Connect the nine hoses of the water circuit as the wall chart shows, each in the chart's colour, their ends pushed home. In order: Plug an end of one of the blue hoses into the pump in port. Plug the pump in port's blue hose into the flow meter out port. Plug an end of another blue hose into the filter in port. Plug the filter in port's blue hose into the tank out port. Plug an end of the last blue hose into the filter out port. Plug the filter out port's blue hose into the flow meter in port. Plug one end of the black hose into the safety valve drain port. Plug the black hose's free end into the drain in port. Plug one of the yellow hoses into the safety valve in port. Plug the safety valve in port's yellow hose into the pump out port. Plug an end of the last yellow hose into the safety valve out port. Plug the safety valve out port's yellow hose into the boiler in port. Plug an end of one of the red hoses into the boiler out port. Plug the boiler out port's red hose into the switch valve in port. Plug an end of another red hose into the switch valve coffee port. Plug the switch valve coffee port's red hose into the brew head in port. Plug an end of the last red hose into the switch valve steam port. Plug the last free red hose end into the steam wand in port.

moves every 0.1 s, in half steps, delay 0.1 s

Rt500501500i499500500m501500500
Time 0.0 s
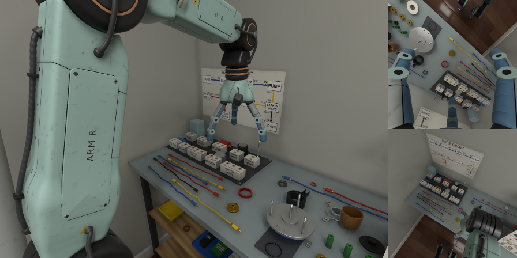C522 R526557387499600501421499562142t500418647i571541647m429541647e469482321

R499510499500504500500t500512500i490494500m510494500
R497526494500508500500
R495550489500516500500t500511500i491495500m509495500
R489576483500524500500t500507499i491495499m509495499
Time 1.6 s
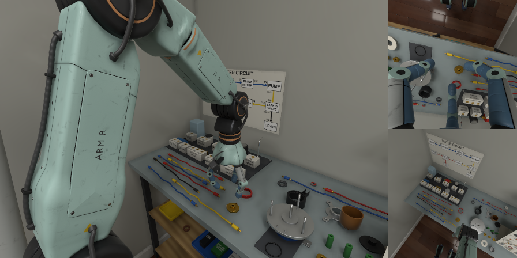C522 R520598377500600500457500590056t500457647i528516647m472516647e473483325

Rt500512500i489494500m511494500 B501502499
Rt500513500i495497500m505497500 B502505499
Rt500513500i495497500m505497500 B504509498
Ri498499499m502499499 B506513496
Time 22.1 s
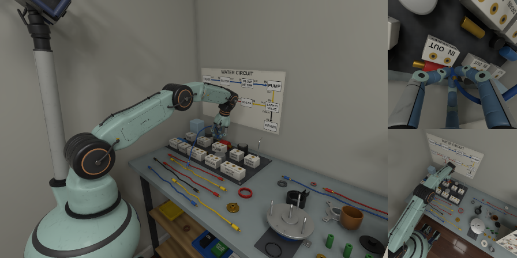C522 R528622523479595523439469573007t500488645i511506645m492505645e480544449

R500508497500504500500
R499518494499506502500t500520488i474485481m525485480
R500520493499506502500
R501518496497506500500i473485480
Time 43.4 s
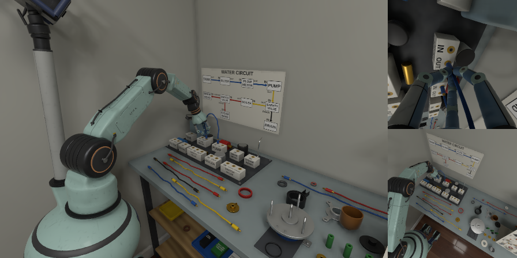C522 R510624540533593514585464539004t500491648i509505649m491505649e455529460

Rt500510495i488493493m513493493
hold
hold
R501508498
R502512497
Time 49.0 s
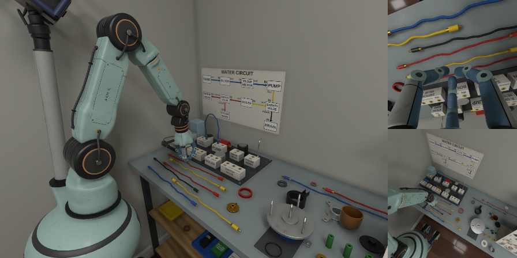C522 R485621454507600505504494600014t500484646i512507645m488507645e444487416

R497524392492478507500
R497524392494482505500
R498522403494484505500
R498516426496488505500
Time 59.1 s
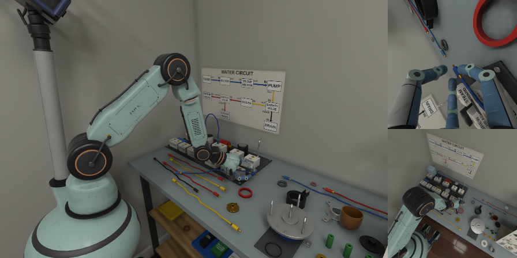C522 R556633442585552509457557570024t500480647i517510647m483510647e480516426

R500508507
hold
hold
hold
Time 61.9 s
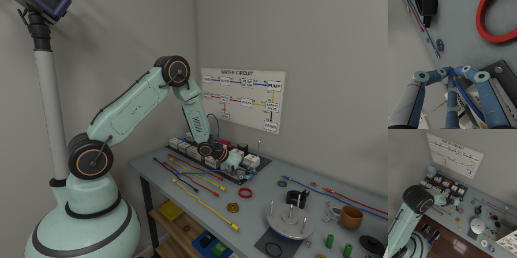C522 R558635445581558498454566559008t500488646i511507647m491505646e479518429

R488454509480500497500
R481458515464500498500
R476468522453500499500
R472476524448504506500t500517491i479486485m520489486
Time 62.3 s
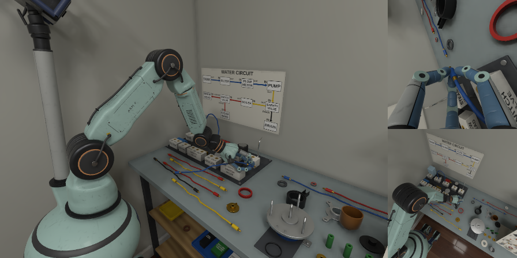C522 R555625447582556487455577545008t500488646i511507647m491505646e473512431

R472478524446506512500t500519490i476484483m523488484
R472478524450508520500t500517491i479486485m520489486
R473478522457512527500t500518490i476484483m523488484
R473476522462512537500t500516491i479486485m520489486
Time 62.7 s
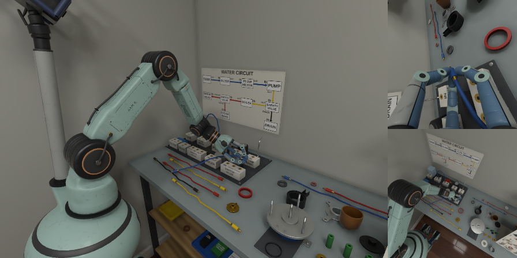C522 R548620451574556463447583517007t500488646i511507647m492505646e467513438

R473476522471512545500t500518490i476484483m522488484
R471476521482510554500t500516491i479486485m520489486
R473478519491508561500t500518489i476484482m522488484
R474476518502502567500t500520488i474483480m525487482
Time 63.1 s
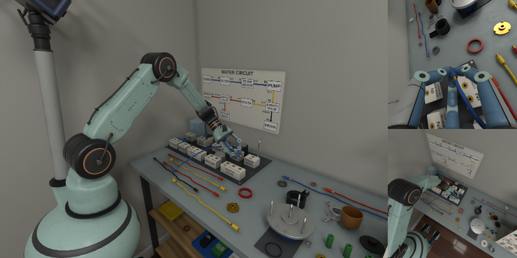C522 R542616456549569447421561508007t500488646i511507647m492505646e466514441

R475478519511496571500
R475476519523490575500
R475476516533484575500
R475476516542476570500
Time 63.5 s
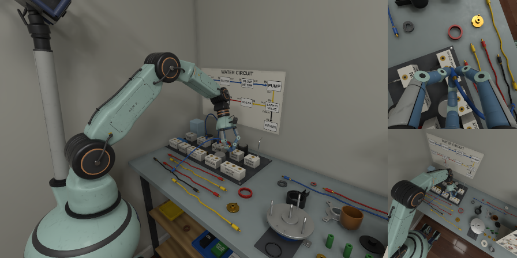C522 R535611461508590458401512507007t500488646i511507647m492505646e470515437

R471478521547472563500
R461480538538468549500
R448482559527466533500
R434482578514464518500t500518490i477484483m522488485
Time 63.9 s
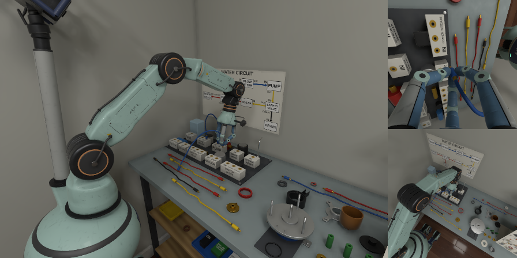C522 R526606469475596484406473482007t500488646i511507647m492505646e475515431

R426480592504462508500t500519489i475483481m523487483
R422482596500460503500t500514492i481487487m517491488
R421484598502462501500
R421488594503466500500
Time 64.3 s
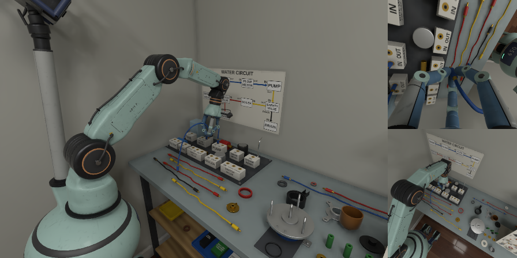C522 R510602489475595480417469454007t500488646i511507647m492505646e469516440

R420494592503470500500m518491489
R416506587504476498500
R413518585507482498500
R410526582508488499500
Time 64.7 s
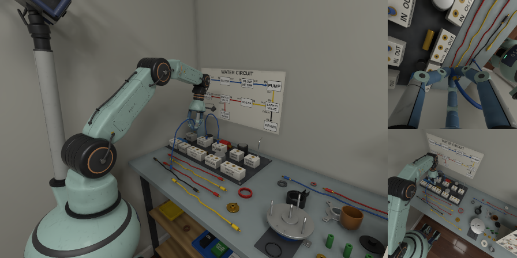C522 R492602509481596478428471437008t500488646i511507647m492505646e460519450

R410528580508490499500t500517491i479485485m520490486
R411530578510492497500t500516491i480486486m519490487
R419530574511492498500t500515492i481487487m518491488
R433532565508494499500t500517491i478486485m520490487
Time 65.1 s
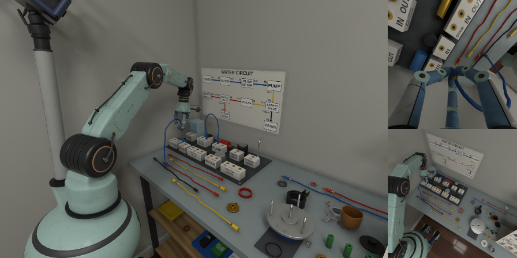C522 R473608526484597482433476430007t500488646i511507647m492505646e451523459

R451534555506496499500t500519489i476484482m522488484
R471536545t500517491i478485485m520490487
R483536540t500515492i481487487m517491489
R487536533
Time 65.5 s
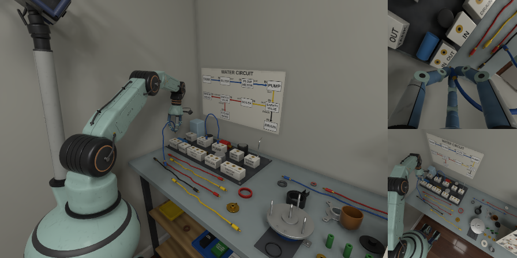C522 R463616538485598485434479427007t500488646i511507647m492505646e446532466

R489532532
R492526524
R495516516
R497508508503500500500
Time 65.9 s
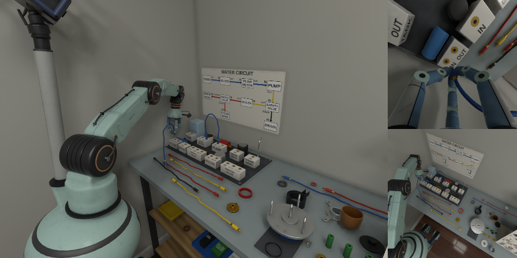C522 R461622544485598485434479427007t500488646i511507647m492505646e445543471

R499502502
hold
hold
R504510501499502502500t501513493i483488488m516492490
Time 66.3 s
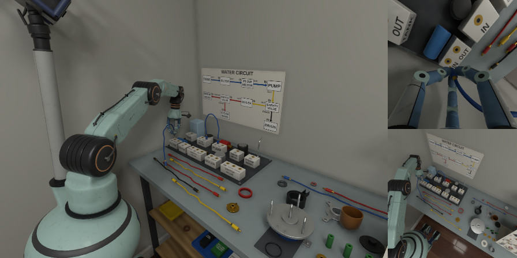C522 R461622544485598486434480427007t500488646i511507647m492505646e444544472

R509518502t501511495i485489491m513494493
R507520500t501509495i487491492m511495494
R504514501t501508496i489492493m509496495
R500512500t501508496i490492494m508497496
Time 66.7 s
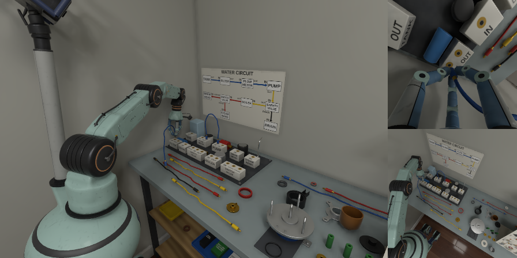C522 R462626545485598486434479428008t500487646i512506647m491505646e445547472

R499510502t501507496i490493494m507497496
R497508500t501507497i491493495m506497497
R497506500i491494495
R499504502m506498497
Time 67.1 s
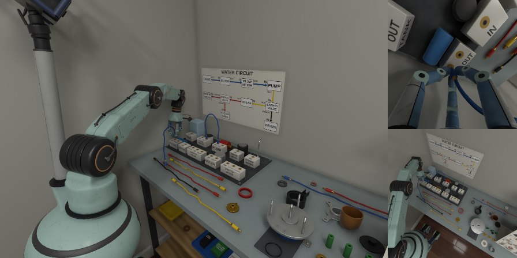C522 R462628545485598486434479428009t500487646i512506647m491505646e445548473

R500504503t501507497
R500504503
R500504503
hold
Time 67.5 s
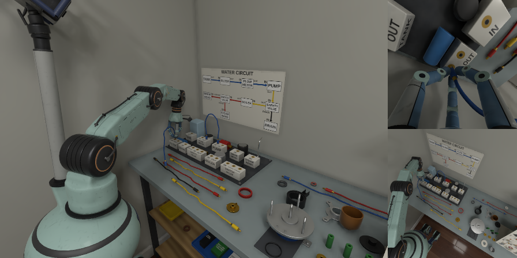C522 R461628545485598486434479428009t500488647i512507647m491506647e445549473

Ri491493494m507496496
Rt501508496i490492494m509496495
Rt501508496
Rt501508496
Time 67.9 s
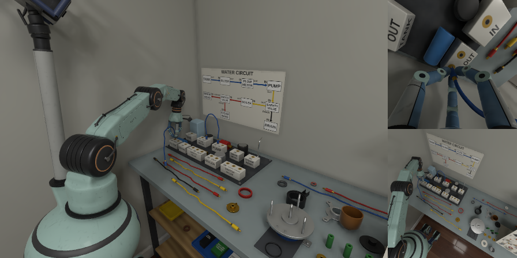C522 R461629545485598486434479428009t500488646i512507647m491506646e445550473

R500500500t501508496m508496496
R499496502
R497496500
R496498499
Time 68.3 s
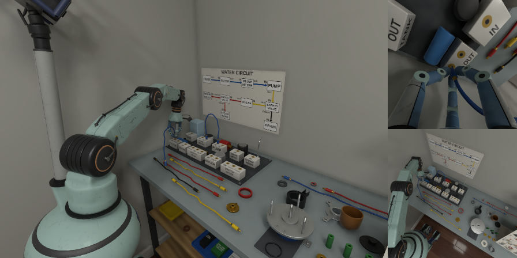C522 R461628546485598486434479428009t500488646i512507647m491506646e445550473

R496502499
R499506502
R500510500
R500510500
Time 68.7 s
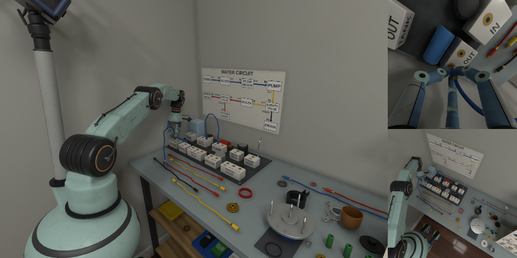C522 R461629546485598486434479428008t500488646i512507647m491506646e445549473

R500510500
hold
hold
R500502500
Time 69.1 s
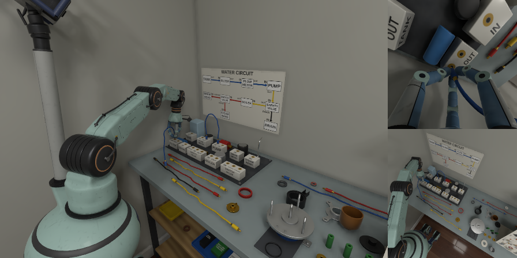C522 R461629546485598486434479428008t500488646i512507647m491506646e445549473

R500494500
R501494498
R501496496
R502502497
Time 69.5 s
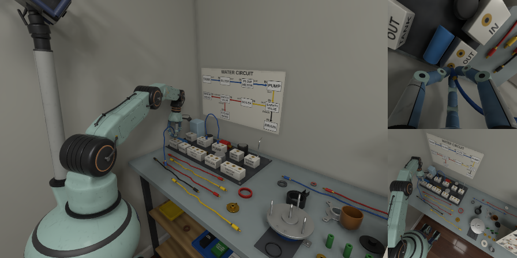C522 R461628545485598486434479428009t500488646i512507647m491506646e445549473

R501508498
R500510500
R500508500
hold
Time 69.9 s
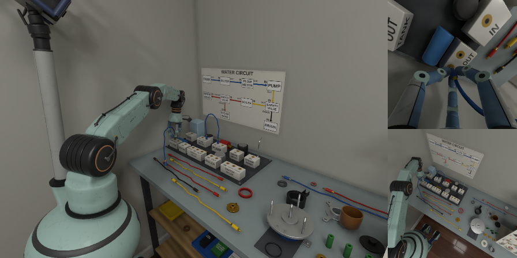C522 R461629545485598486434479428009t500488646i512507647m491506646e445549473

R500506500
hold
hold
Rt501509496i485491492m511493494
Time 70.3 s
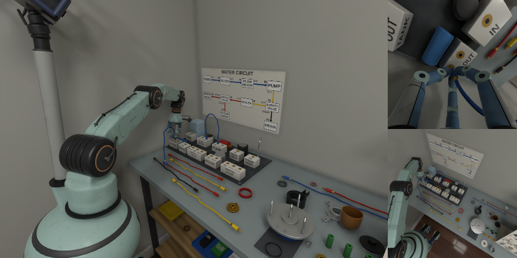C522 R461629545485598486434479428008t500488646i512507647m491506646e445549473

Rt501516491i477486485m520488487
R500510500t501522487i471482478m526484480
R500514500t501522486i471482477m526485479
R500516500t501522487
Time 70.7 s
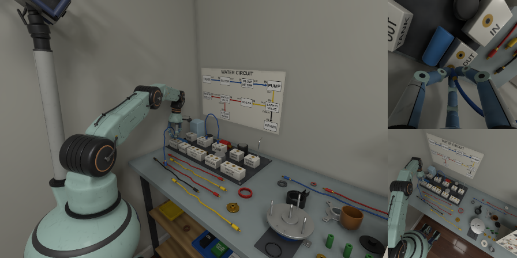C522 R461630545485598486434479428007t500489646i511507646m492505646e445549473

R500518500t501521487
R500518500t501521487i472482478m525485480
Rt501521488
Rt501521488i472481478
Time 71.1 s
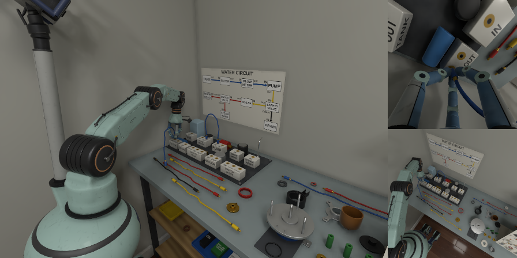C522 R461630545485598486434479428006t500489645i511508646m493506645e445549473

Rt501521488
R500514500t501520488i473482478m524485481
R500506500t501519489i474482480m523485483
R500500500t501514492i480486486m518489488
R500498500t500505497i493495496m507496496
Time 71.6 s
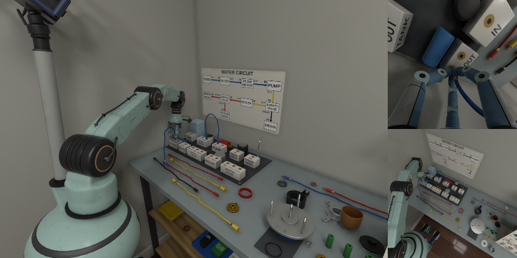C522 R461630545485598486434479428007t500489646i511507646m492505646e445549473

Rt500499500i501501500m500501500
Rt500498500i502502500m498502500
Rt500497500i502502500m498502500
Rm498501499
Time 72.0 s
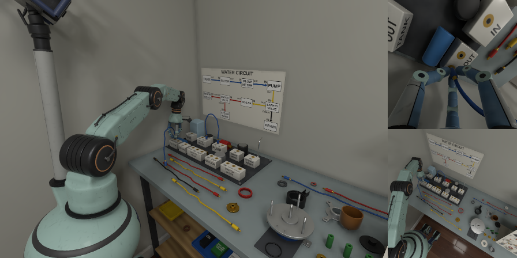C522 R461630545485598486434479428011t500487646i513508647m491507646e445549473

hold
Rt500500499
Rt500499500m497501501
R501494496i501500500
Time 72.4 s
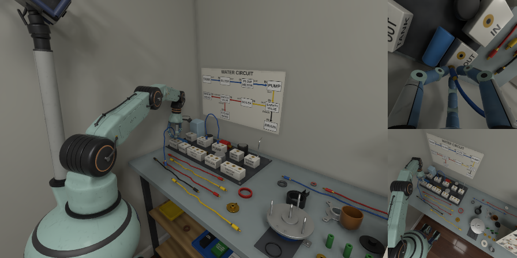C522 R461630545485598486434479428015t500485646i514509647m489507645e445549473

R500488493i501499500m497501501
R501478496t500499501
R501476498
R500482500m499500500
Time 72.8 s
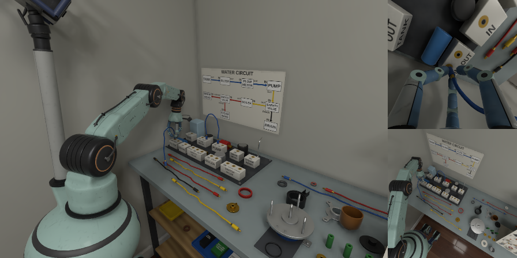C522 R461627544485598486434479428017t500484646i515509647m486508646e445546472

hold
R500500500
Rt500505500i495497500m504498500
hold
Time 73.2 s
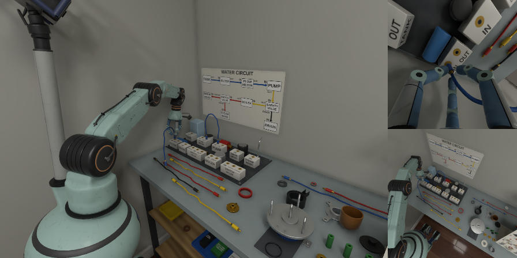C522 R461625544485598486434479428018t500483647i515508647m485508646e445545472

Rt500505500i495497500m504498500
Rt500505500i495497500m504497500
Rt500500499i495497500m504497500
Ri495497500m504497500
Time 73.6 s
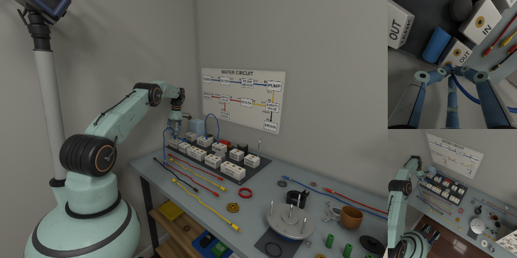C522 R461625544485598486434479428008t500488647i510505647m489506647e445545472

Rt500505498i494497497m505497497
Rt500510496i490495493m510495494
Ri489495492m511495493
R500506503t500509496i488494492m511494493
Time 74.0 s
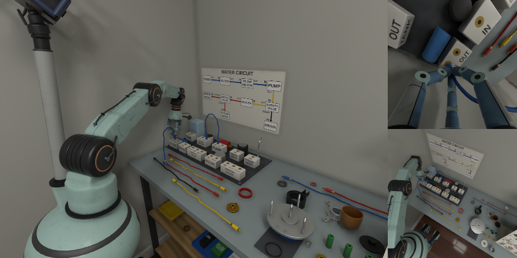C522 R461625544485598486434479428004t500490646i508504647m490505647e445545472

R501510506t500509496i487493492m512493493
R501516506t500509496i486493492m513492492
R500524503t500510495i485492490m514491491
R498530499t500510495i484491490m515491491
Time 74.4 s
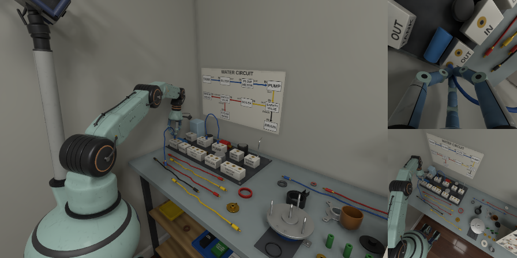C522 R462625545485598486434479428003t500492645i508504647m491506646e445547472

R498534499t500511494i483491489m516490490
R497534500t500509496i485491491m515490492
hold
R497526500i485492491m515490491
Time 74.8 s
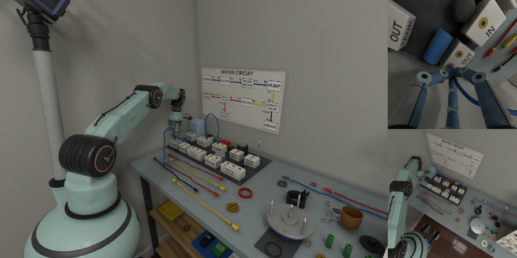C522 R462627545485598486434480428002t500493645i507504646m491507646e445548473

Rt500510495i484491490m516489490
Rt500511494i483490489m517488489
R497530500t500512494i482490488m518488488
R497534500t500513493i481489487m519487487
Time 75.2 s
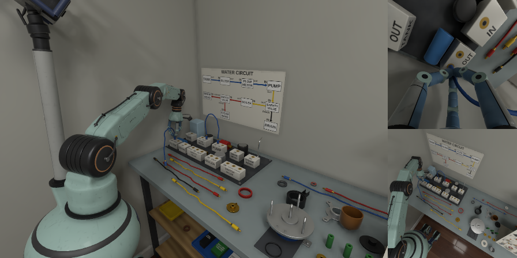C522 R462627545485598486434480428002t500493645i507504646m491507646e445549473

R497538500i480489486m520486486
Rt500514492i480488485m521486486
R496526499i479487485m522485485
R496506499t500515491i478487484m523484484
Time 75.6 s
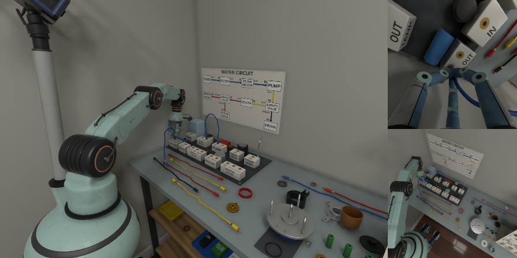C522 R462627545485598486434480428002t500494644i507504645m491508646e445549473

R496496499t500513492i481488486m520486486
Rt500503497i492495493m510493493
R498498499t500491501i505504499m497500499
Rt500488502i509507501m492504501
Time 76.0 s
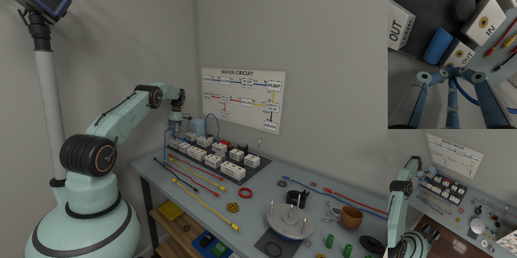C522 R462627545485598486434479428002t500492645i508503646m491506646e445548473

Rt500487502i510509501m491505501
Rt500492501i508506502
Rt500498500i503502500m497502500
Ri500500501
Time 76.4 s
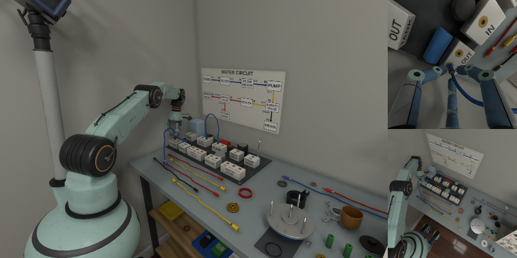C522 R461626545485598486434479428024t500479647i517510646m483510647e445548472

R502488501m501500500
R505466506
R507448508
R510444507
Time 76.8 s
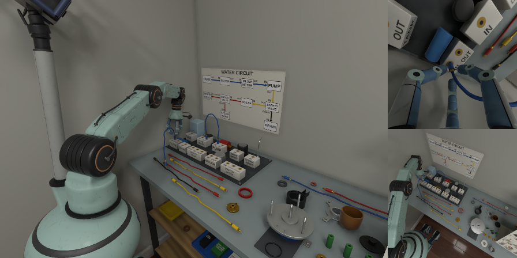C522 R462623546485598486434479428025t500480646i517510647m482510646e445548473

R506456505
R503482502
hold
hold
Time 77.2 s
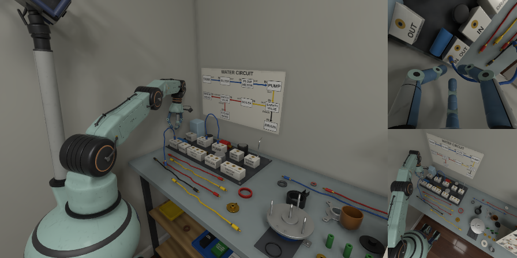C522 R463614547485598486434479428024t500480646i517510647m483510646e445550473

hold
R508496493497504498500
R516492485494508495500
R527488471490516490500
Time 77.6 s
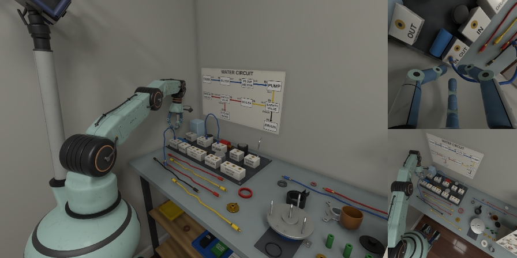C522 R464614546485598485433479429024t500480646i517510647m483510646e446550473

R533486457486520485500
R531488443486522482500
R525496434489524479500
R520498427491522478500
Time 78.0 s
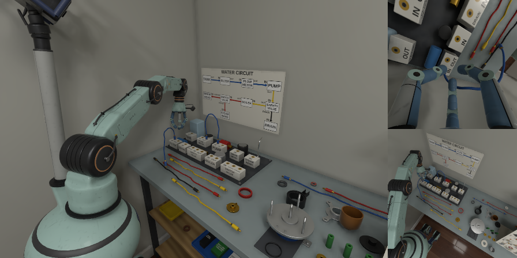C522 R471612537492597478422480441024t500480646i517510647m483510646e447540469

R516500422494520478500
R514502422497518478500
R508504423499518479500
R499510419499516479500
